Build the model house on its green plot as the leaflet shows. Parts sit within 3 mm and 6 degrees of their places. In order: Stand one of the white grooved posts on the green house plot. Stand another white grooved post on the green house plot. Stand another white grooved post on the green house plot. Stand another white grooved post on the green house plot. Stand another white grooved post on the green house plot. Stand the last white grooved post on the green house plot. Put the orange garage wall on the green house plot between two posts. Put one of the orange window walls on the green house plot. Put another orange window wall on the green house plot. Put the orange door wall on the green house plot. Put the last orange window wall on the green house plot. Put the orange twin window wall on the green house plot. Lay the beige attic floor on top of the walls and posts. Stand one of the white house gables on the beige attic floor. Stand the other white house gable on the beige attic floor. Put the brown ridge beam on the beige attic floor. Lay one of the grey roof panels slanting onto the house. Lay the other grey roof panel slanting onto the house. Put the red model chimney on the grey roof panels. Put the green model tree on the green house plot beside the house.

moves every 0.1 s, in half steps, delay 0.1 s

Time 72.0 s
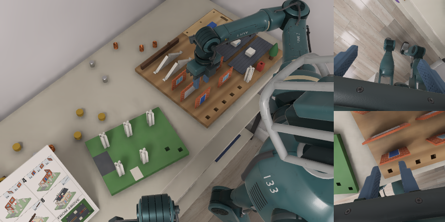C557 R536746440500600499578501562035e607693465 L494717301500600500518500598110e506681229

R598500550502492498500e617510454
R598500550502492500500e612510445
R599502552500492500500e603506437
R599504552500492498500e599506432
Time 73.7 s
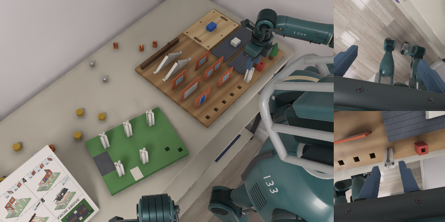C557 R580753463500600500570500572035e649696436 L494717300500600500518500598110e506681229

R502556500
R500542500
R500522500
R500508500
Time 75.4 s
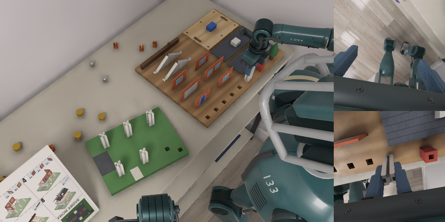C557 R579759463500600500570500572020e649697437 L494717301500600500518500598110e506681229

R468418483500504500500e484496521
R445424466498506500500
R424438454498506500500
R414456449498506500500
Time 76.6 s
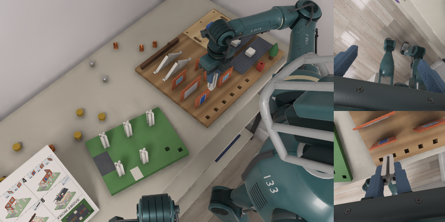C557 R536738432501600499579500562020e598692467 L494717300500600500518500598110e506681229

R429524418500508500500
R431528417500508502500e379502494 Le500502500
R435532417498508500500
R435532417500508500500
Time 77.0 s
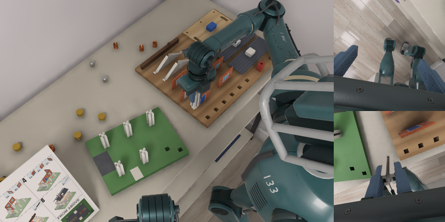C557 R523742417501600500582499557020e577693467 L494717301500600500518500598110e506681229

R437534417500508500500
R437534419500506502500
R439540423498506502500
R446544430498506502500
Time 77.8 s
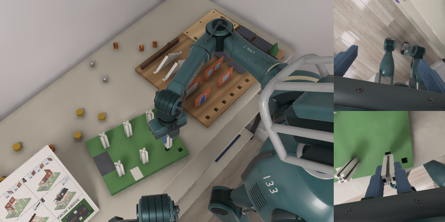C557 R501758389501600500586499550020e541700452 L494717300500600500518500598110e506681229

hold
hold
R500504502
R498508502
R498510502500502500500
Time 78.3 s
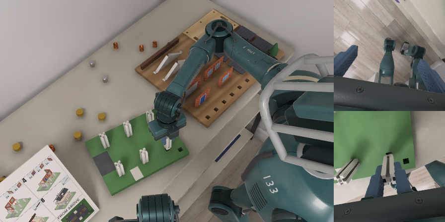C557 R501759389501600499586500550020e541701452 L494717300500600500518500598110e506681229

R500508500
R502508500
R500508500
R500510500
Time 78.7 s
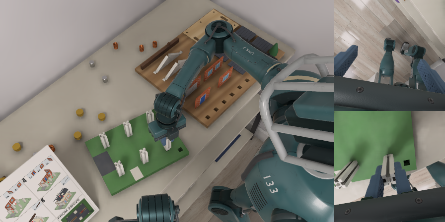C557 R501761389501600499587500549020e541702452 L494717300500600500518500598110e506681229

R500512500
hold
hold
hold
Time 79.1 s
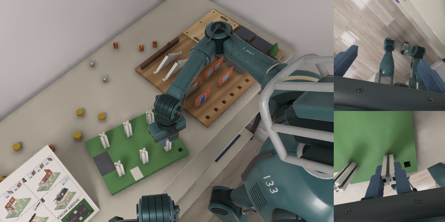C557 R501763389501600499587500549020e541703452 L494717300500600500518500598110e506681229

R500504500
R500508500
R500510500
R500506500500500500515
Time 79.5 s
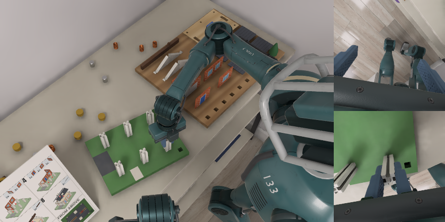C557 R501764389501600499587500549020e541703452 L494717300500600500518500598110e506681229

R500504500
hold
hold
R500496500
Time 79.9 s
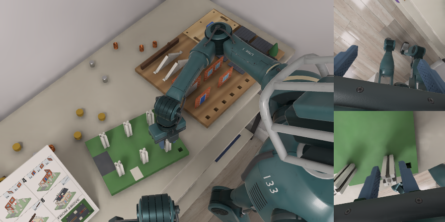C557 R501764389501600499587500549035e541704452 L494717300500600500518500598110e506681229

R500484500
R500466502
R502438504500504500500e502466506
R505418512502510500486
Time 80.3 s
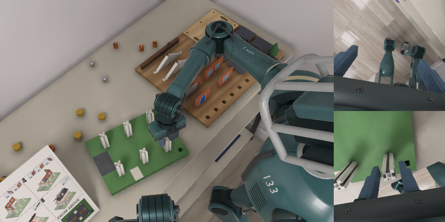C557 R501757389501600499587500549035e541700452 L494717301500600500518500598110e506681229

R510426529504522502500
R518452549504532500500
R523476560504536500500
R523492562504536502500
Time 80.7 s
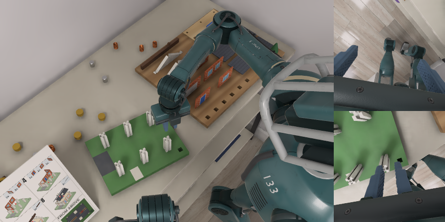C557 R504746396500600502594499533021e546695455 L494717300500600500518500598110e506681229

R525502564506536502500
R525508566506538500500
R525512566506538500500
R525512564506536500500
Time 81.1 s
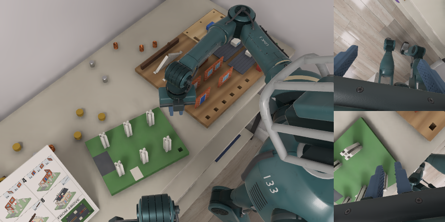C557 R509747410500600505600499507021e557695462 L494717300500600500518500598110e506681229

R527510564506536500500
R527510566504536500500
R527510566504538498500
R525510566506538498500
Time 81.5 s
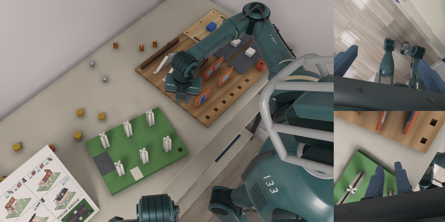C557 R515749425503600509597499476021e573695466 L494717301500600500518500598110e506681229

R525510566506536498500
R527510566506536498500
R529512564506536498500
R527512562506536498500
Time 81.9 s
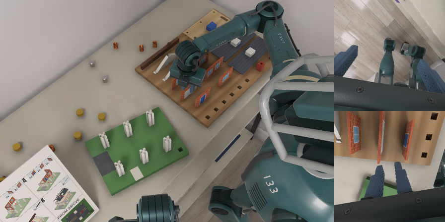C557 R520751437507599511589499454021e580695467 L494717301500600500518500598110e506681229

R525516560504536498500
R523518556504534498500
R517518541504526500500
R512516525504516500500
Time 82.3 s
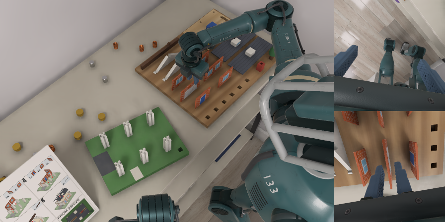C557 R525755449511599512575499434021e589695467 L494717301500600500518500598110e506681229

R505512510
hold
R500500500500500500500
hold
R500502500
R500512500
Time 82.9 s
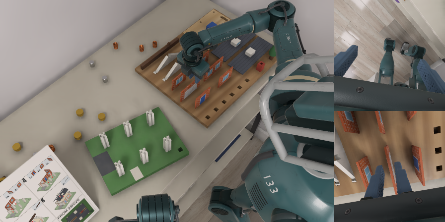C557 R526757451512599512571500430021e590695467 L494717300500600500518500598110e506681229

R500526500
R500540500
R500546500
R500534500
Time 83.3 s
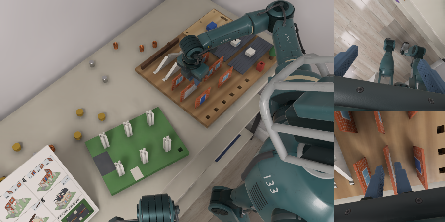C557 R526763451512599512571500430021e589696467 L494717300500600500518500598110e506681229

R500516500
R500504500
hold
R500500500500500500480
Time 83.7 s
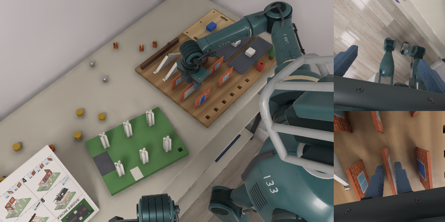C557 R526766451512599512571500430021e589696467 L494717300500600500518500598110e506681229

hold
hold
hold
R500498500
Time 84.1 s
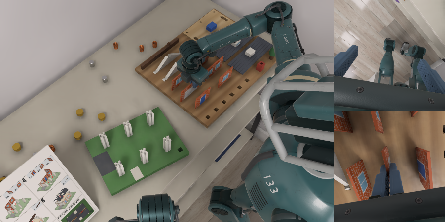C557 R526766451512599512571500430004e589696467 L494717300500600500518500598110e506681229

R500484500
R498468498500498500500
R487448489500492500500
R474436476498486500500
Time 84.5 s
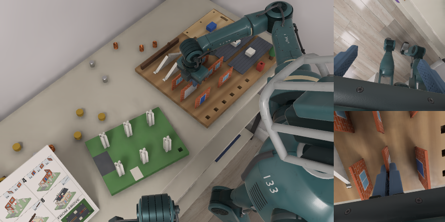C557 R526763451512599512572500430003e589696467 L494717301500600500518500598110e506681229

R455434460498476500500e448492500
R439438445498468500500e426490498
R428444436500464500500e413490493
R426448434500462500500e409492487
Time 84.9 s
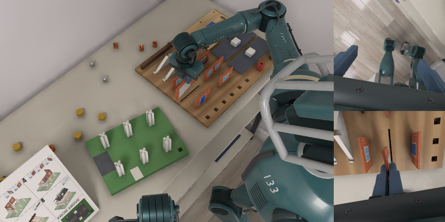C557 R517750443510599513582499443003e580694467 L494716301500600500518500598110e506681229

R426450434498462500500e412484479
R428454434498462500500e410486473
R426458432498464502500e411486467
R426462430498464502500e413486461
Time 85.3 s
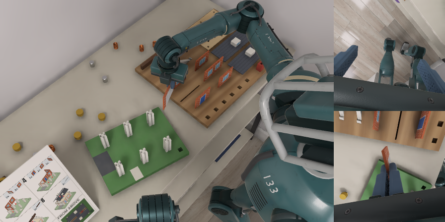C557 R500738428505599515596499471003e556691461 L494716301500600500518500598110e506681229

R424468430498462502500e418482457
R424476430498462500500
R422482428498462500500
R420486428498462502500
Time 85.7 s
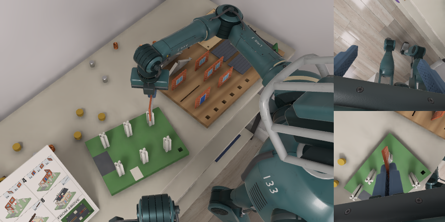C557 R484732413502599514600499498003e539688450 L494717300500600500518500598110e506681229

R420494426498464502500
R420502426498464502500
R420508426500462500500
R422514428500462500500
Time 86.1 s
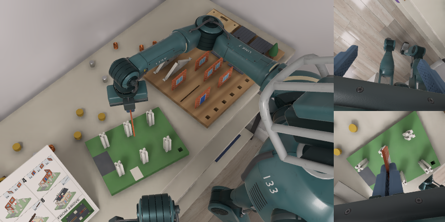C557 R468731398498599512597499525003e524687435 L494717300500600500518500598110e506681229

R428528432498464502500
R437544441498470502500
R459546463498480502500
R481540484500488502500
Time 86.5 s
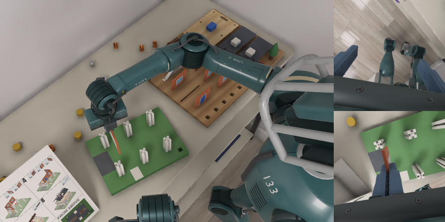C557 R455736385495599511589499545003e517689423 L494717300500600500518500598110e506681229

R496522498
R500510502
hold
hold
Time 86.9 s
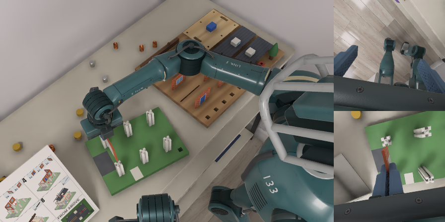C557 R452741383494599511587500550003e516691421 L494717301500600500518500598110e506681229

R500504502
R498508504
R498508504
R498506502
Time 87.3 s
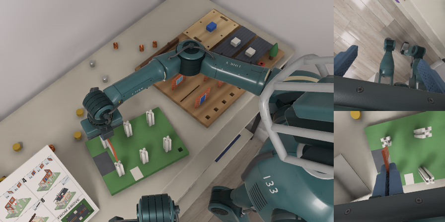C557 R452743383494599511587500550003e516692421 L494717300500600500518500598110e506681229

R500506500
R500508500
R500506502
R498506504
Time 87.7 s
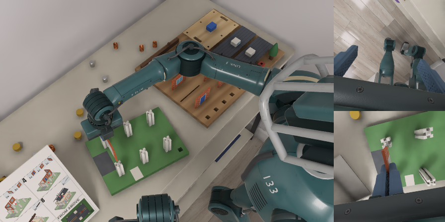C557 R452744383494599510587500550003e516693421 L494717300500600500518500598110e506681229

R498506502
R500508500
R502508496504500502500
R504508496506500503500
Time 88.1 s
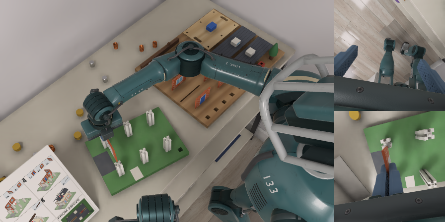C557 R452745384494599510587500550003e516693421 L494717300500600500518500598110e506681229

R502506496506500503500
hold
hold
hold
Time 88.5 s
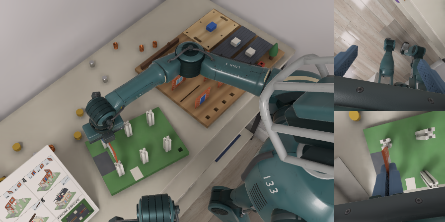C557 R452746383492599514587500550003e516694421 L494717300500600500518500598110e506681229

R500510500
R500524500
R502540500
R500548498
R500554500
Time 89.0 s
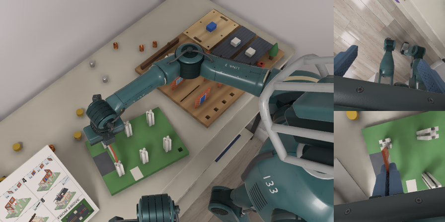C557 R452752383492599514587500550003e516697421 L494717300500600500518500598110e506681229

R500552500
R502538500
R500522498
R500512500
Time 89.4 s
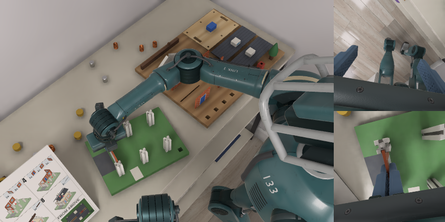C557 R452761383492599514587500550003e516701420 L494717301500600500518500598110e506681229

R500506500
R500502500
R500502500500500500515
hold
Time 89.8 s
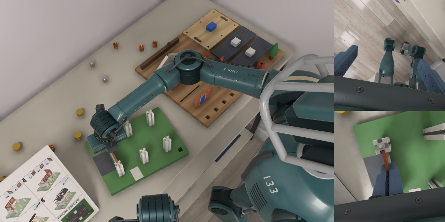C557 R452763383492599514587500550003e516701420 L494717300500600500518500598110e506681229

hold
hold
hold
hold
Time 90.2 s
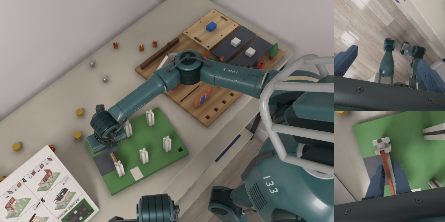C557 R452763383492599514587500550018e516702420 L494717300500600500518500598110e506681229

R500496500
R500484500
R500466502
R507440509500492500500
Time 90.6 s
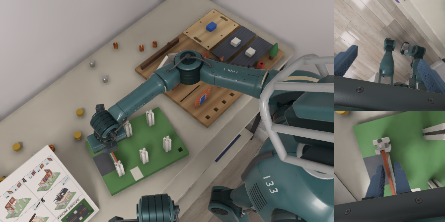C557 R452762383492599514587500550018e516701420 L494717301500600500518500598110e506681229

R518422523500480500503
R536432547500462500500
R552456570500448500500
R561480583500442498500
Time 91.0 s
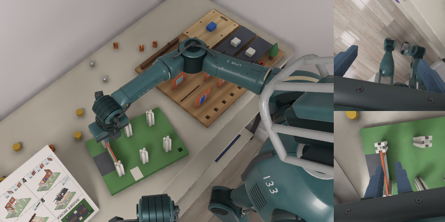C557 R458747390489599512575500566021e523694434 L494717300500600500518500598110e506681229

R565496585500442498500
R567504585500442500500
R567506585500442500500
R567506585500442500500e596498568
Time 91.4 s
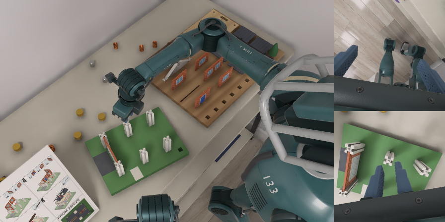C557 R469746406485599507546501589021e536694448 L494717300500600500518500598110e506681229

R567508583500442498500
R567510585500442500500
R569514585500440500500
R569514585500440500500
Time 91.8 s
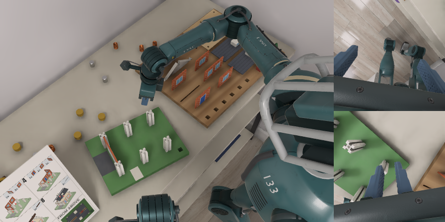C557 R485748425483598499501501600021e563695464 L494717300500600500518500598110e506681229

R569514585502440498500
R569514585502442498500
R569518583500442500500
R567520581500442500500
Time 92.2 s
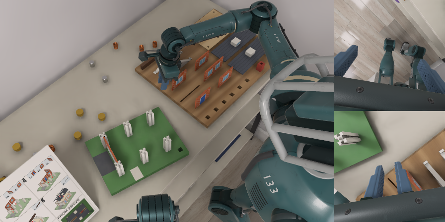C557 R498750441485599493464501593021e578695467 L494717300500600500518500598110e506681229

R562524575500444500500
R545524555500458500500
R527522534500474500500
R511514515502488498500
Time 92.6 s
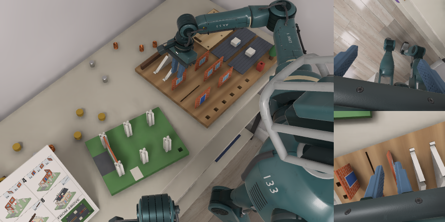C557 R510755456487598487433501574021e591695467 L494717301500600500518500598110e506681229

hold
hold
R500500500500500500500
hold
hold
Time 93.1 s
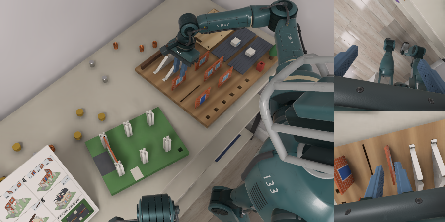C557 R512757458489598487429501570021e592695467 L494717300500600500518500598110e506681229

R498512498
R498526498500500502500
R498540498
R500544500
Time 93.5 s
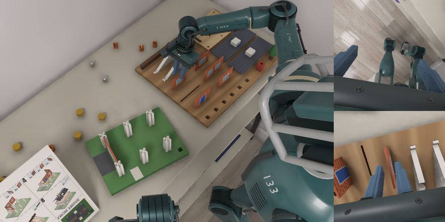C557 R511761457488598487429501570021e592695467 L494717301500600500518500598110e506681229

R502534500
R500518500
R500506500
hold
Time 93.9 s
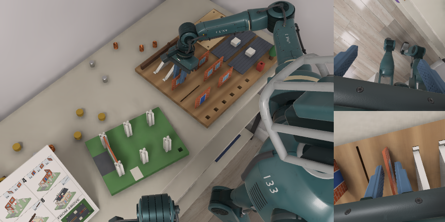C557 R511766457488598487429501570021e591696467 L494717301500600500518500598110e506681229

hold
R500500500500500500479
hold
hold
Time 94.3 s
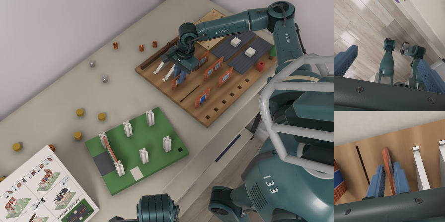C557 R511766457488598487429501570012e591696467 L494717300500600500518500598110e506681229

hold
R500496500
R500484500
R498466498
